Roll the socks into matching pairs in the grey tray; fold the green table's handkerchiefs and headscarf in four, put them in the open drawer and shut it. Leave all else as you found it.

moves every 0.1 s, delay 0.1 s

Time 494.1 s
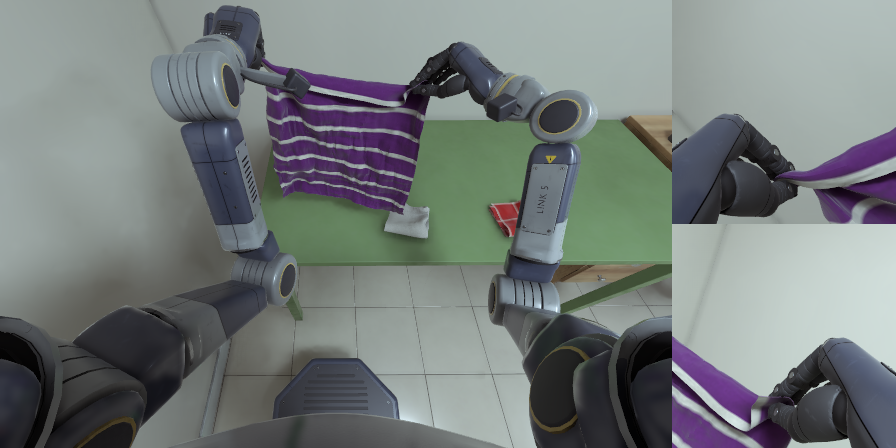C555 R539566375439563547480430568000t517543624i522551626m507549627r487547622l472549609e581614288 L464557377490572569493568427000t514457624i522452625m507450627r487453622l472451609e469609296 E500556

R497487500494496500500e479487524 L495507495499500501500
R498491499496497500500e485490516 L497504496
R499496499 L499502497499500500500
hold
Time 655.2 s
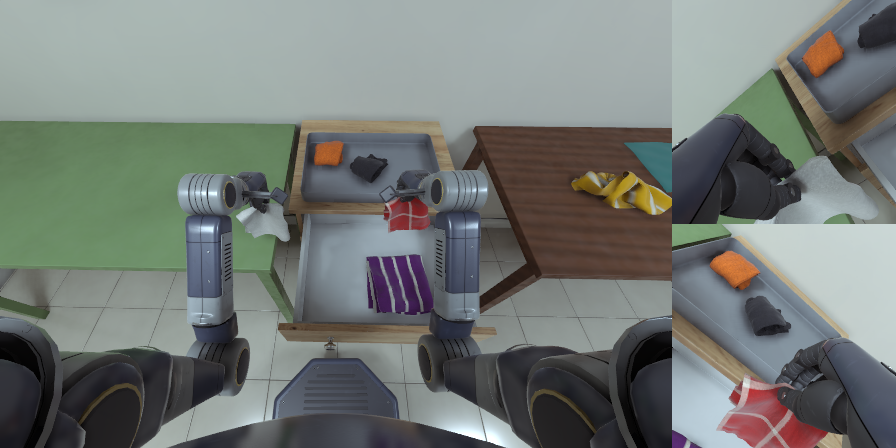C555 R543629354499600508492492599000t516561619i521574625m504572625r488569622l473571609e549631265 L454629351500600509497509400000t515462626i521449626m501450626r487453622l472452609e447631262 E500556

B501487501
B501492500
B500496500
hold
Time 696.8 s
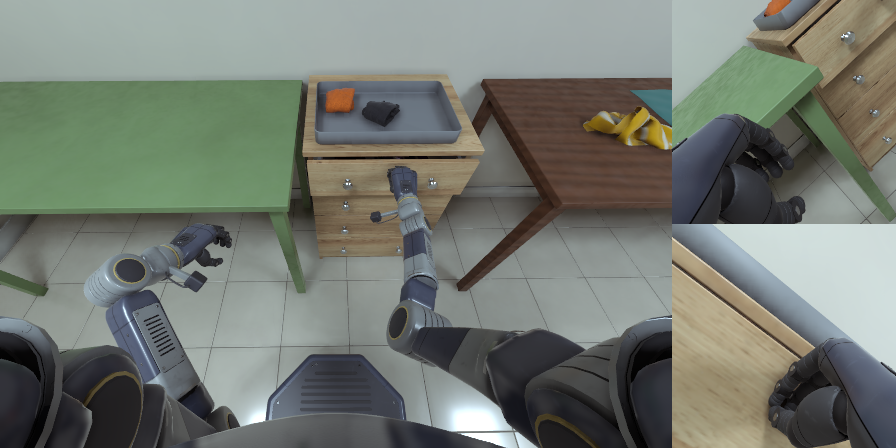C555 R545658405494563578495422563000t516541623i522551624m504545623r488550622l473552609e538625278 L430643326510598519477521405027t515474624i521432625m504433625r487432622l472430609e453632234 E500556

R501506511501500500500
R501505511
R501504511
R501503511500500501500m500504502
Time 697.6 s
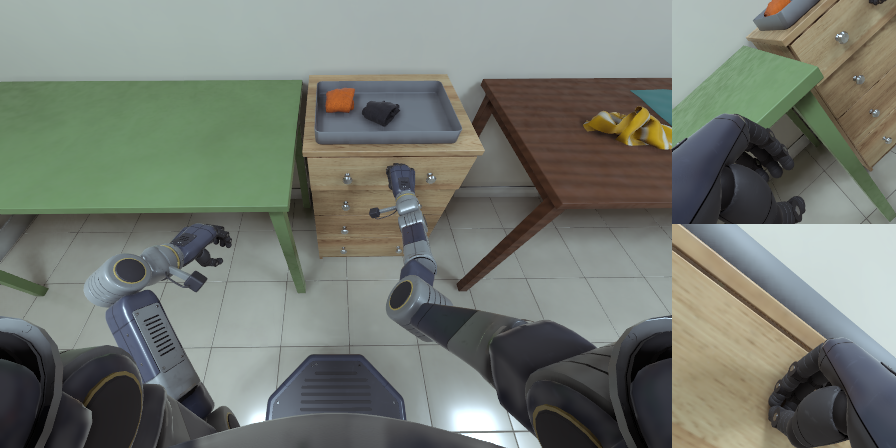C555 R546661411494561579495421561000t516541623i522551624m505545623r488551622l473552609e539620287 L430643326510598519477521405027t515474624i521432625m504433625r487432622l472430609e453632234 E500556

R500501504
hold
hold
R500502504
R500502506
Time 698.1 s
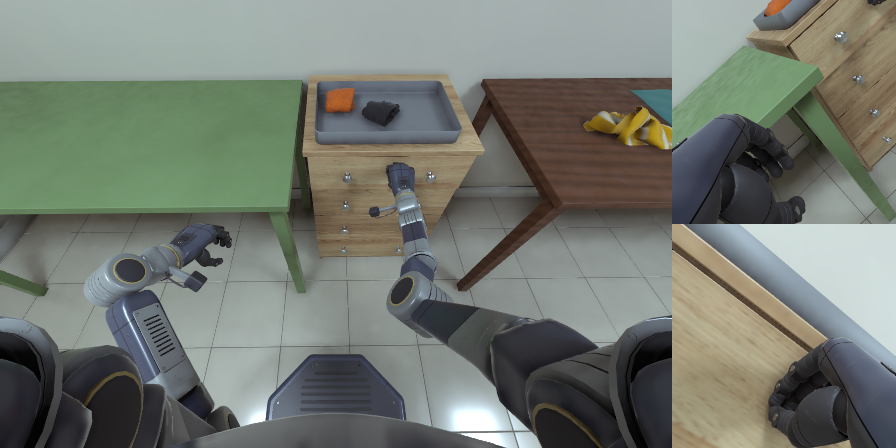C555 R546661412494561579495421561000t516541623i522551624m505545623r488551622l473552609e539619288 L430643326510598519477521405027t515474624i521432625m504433625r487432622l472430609e453632234 E500556

R500502507
R501502507
R501502506
R501502506
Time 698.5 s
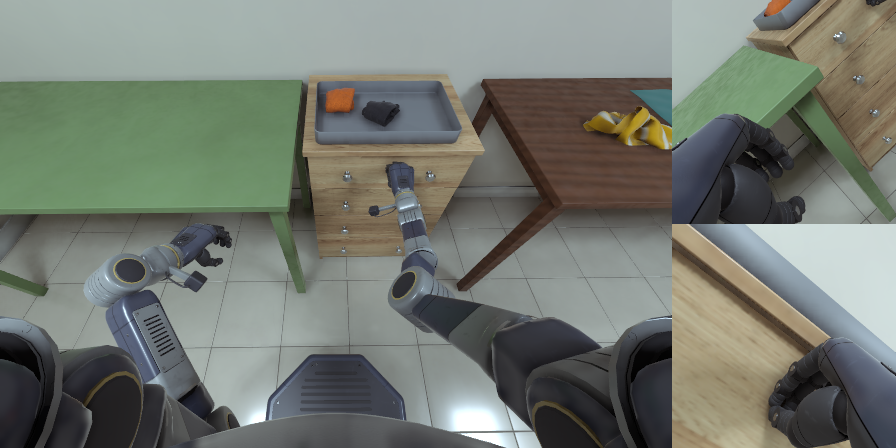C555 R545661414494561579495421561000t516541623i521551624m505545623r488551622l473552609e540618290 L430643326510598519477521405027t515474624i521432625m504433625r487432622l472430609e453632234 E500556

R501502506
R501502506
R501502507
R501503507
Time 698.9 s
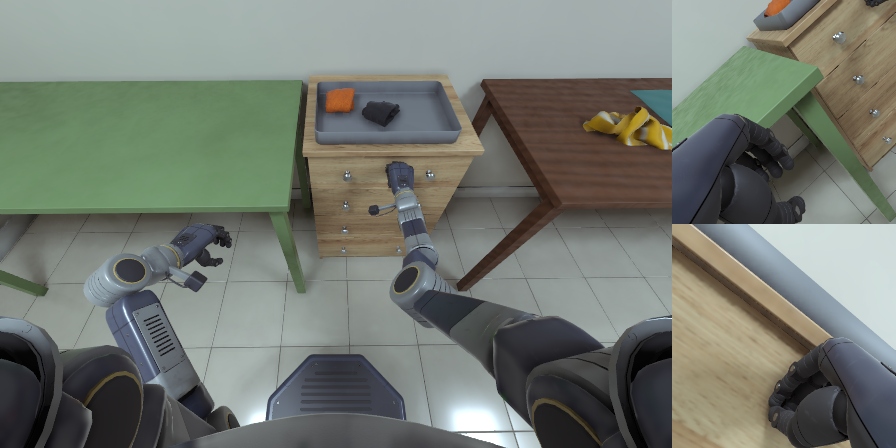C555 R545661415494561579495421561000t516540623i521550623m505545622r488550621l473552609e540617292 L430642326510598520477521405027t515474624i521432625m504433625r487432622l472430609e453632235 E500556

R501503507
hold
Rt499503498
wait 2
Rt499503499i501505502
R501503505t499502499i501506502m499506503l499501500
R501504499t499492501i502515504m499511504r499509502l497510502
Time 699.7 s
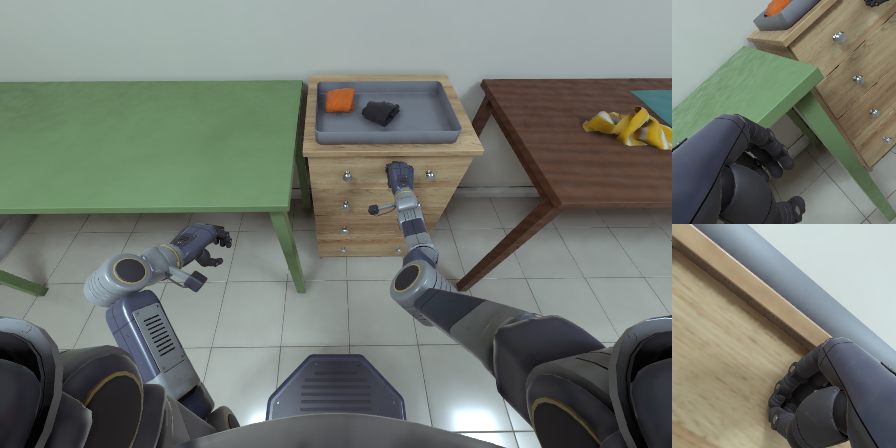C555 R546661415495561579495420560000t516539623i521549623m505544622r488549621l473552609e541616293 L430642326510598520477521405027t515474624i521432625m504433625r487432622l472430609e453632235 E500556

R501503492t499473502i501528505m499528506r498527503l497521503
R501499486t499461501i502535503m498543503r499533501l500534499
R500494481499499500500i502535501m499538501r498532499l503524498
R500491478499500500500i500528498m501528498r501523497l502516497
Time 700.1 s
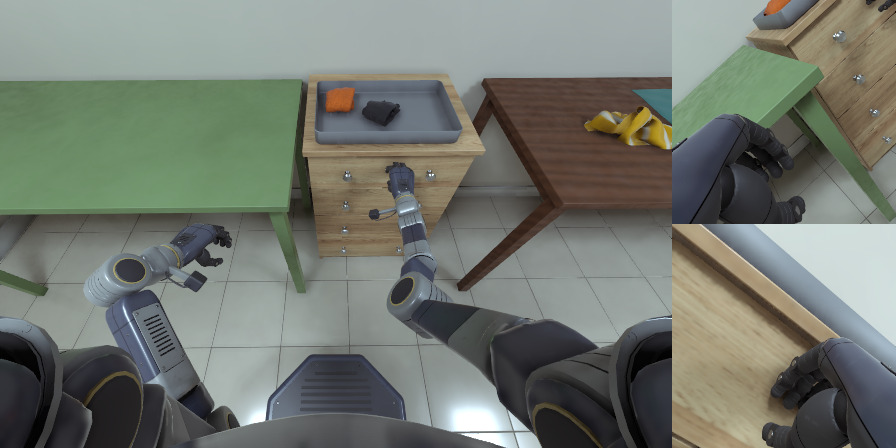C555 R546663410494562578495422562036t515516625i522568627m504566626r486571624l470574612e538620286 L430643325510598519477521405027t515474624i521432625m504433625r487432622l472430609e453632233 E500556

R500493475499500500500t500495499i498521496m502516497r502511498l502507498
R500494471498500500500t500499500i498504498m501503499r502503499l500505498e506517463
R501493469498500500500t500501500i499497500m500498501r501499500e511516461
R501492468498500500500i500494501m500495501
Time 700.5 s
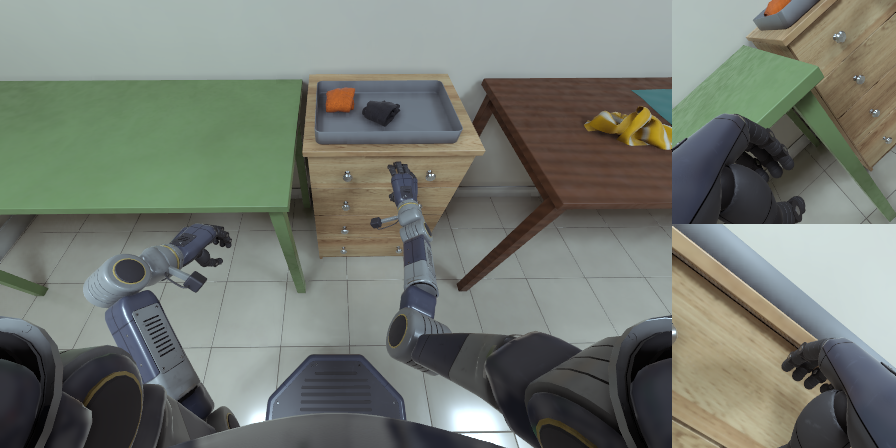C555 R546660399494564576495423564081t515500624i522598624m504595624r488593621l473590609e539628271 L430643325510598519477521405027t515474624i521432625m504433625r487432622l472430609e453632233 E500556

R500492467498499500500i500496501
R501492465497499500500t500501500m500499500
R502492465496499500500
R502492468497499500500
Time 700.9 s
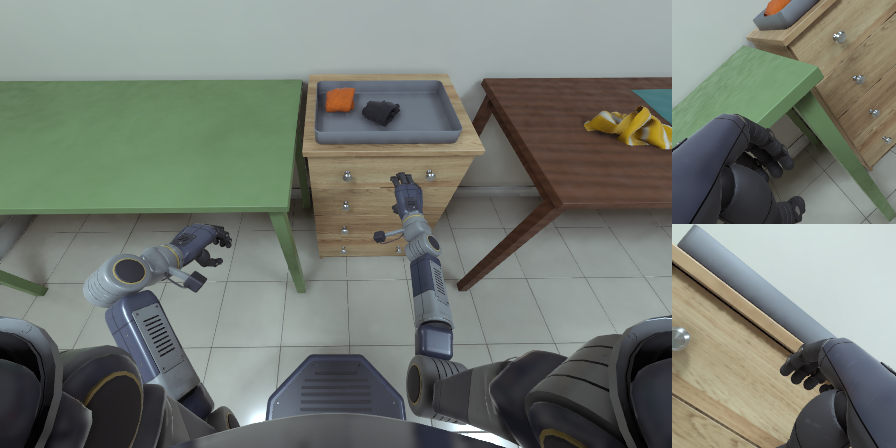C555 R546657384494567574494426567075t515501624i522592626m504591625r488591621l473589609e547633253 L430643325510598519477521405027t515474624i521432625m504433625r487432622l472430609e453632233 E500556

R502492471497499500500t500501501
R502492472497499500500
R502492473497499500500
R502492473496499500500
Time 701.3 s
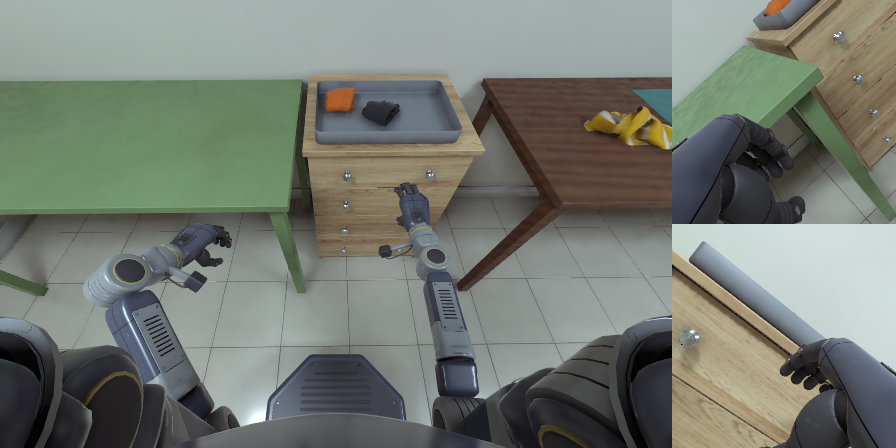C555 R547654371494571570493429570074t515502625i522591626m504591625r488591621l473589609e555633239 L430643325510598519477521405027t515474624i521432625m504433625r487432622l472430609e453632234 E500556

R503491471496499500500
R504490468496499500500
R503490468495498500500
R503489470495498500500
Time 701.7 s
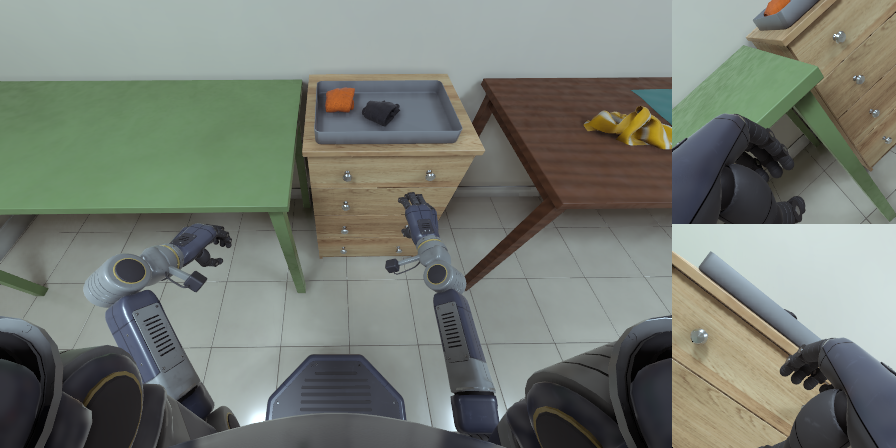C555 R548650358493575566491433574074t515503625i522591626m504591625r488591621l473589609e558631227 L430643325510598519477521405027t515474624i521432625m504433625r487432622l472430609e453632234 E500556

R503489473496499500500e495493478
R503490475496499500500
R503490478497499500500
R503491481497499500500
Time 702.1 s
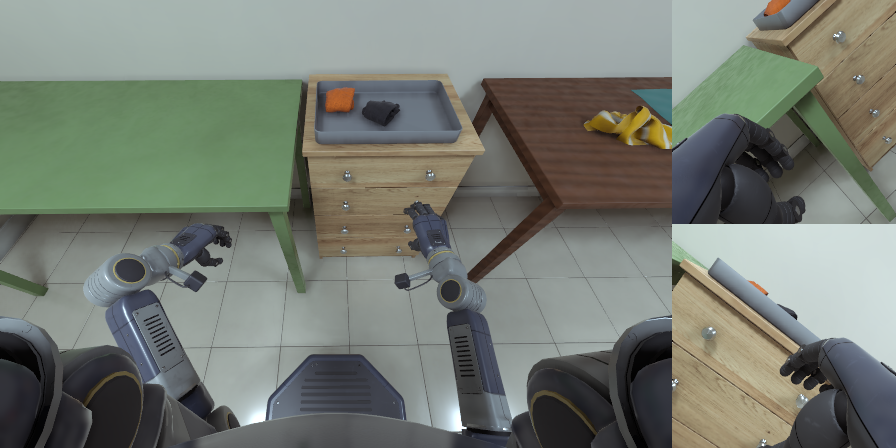C555 R550645345492579561489439578074t515503625i522591626m504591625r488591621l473589609e556627217 L430642326510598519477521405027t515474624i521432625m504433625r487432622l472430609e453632234 E500556

R503495488498499500500
R501498495
hold
hold
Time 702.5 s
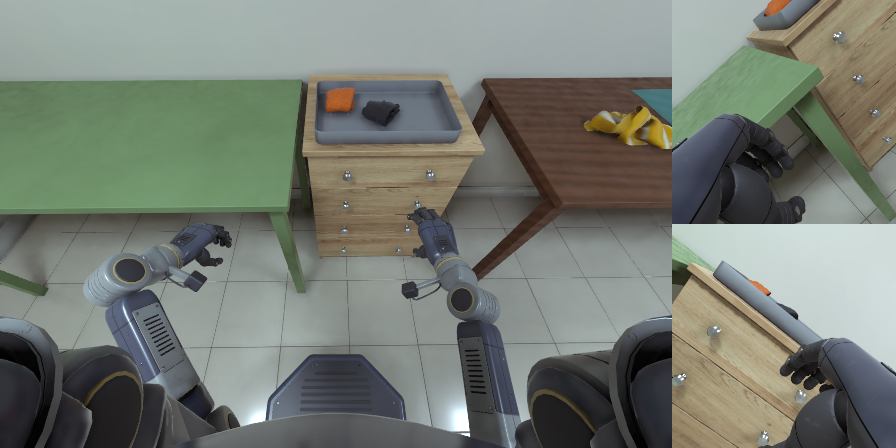C555 R551643340491581558488441580074t515503625i522591626m504591625r488591621l473589609e557625213 L430642326510598519477521405027t515474624i521432625m504433625r487432622l472430609e453632234 E500556

hold
hold
hold
R500500499
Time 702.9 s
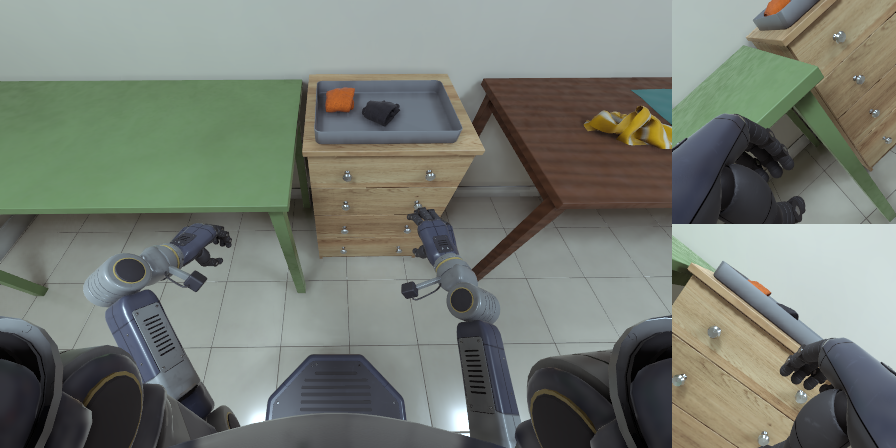C555 R551643340491581558488441580074t515503625i522591626m504591625r488591621l473589609e557625213 L430642326510598519477521405027t515474624i521432625m504433625r487432622l472430609e453632234 E500556

hold
hold
hold
hold
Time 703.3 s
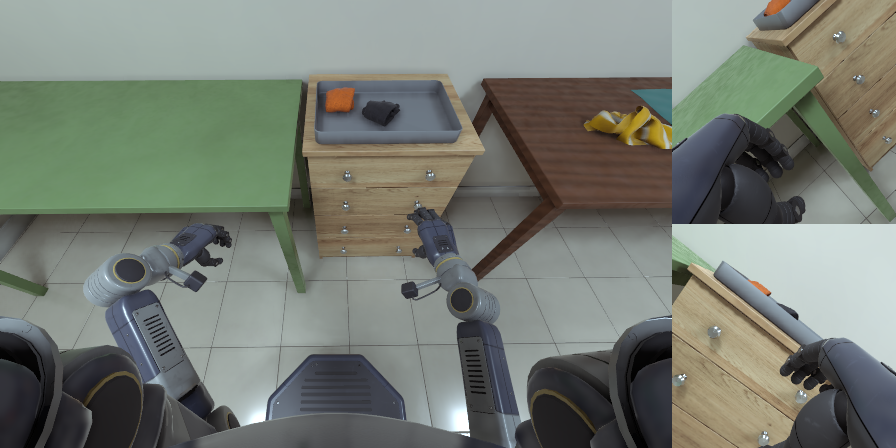C555 R551643340491581558488441580074t515503625i522591626m504591625r488591621l473589609e557625213 L430642326510598519477521405027t515474624i521432625m504433625r487432622l472430609e453632234 E500556

done
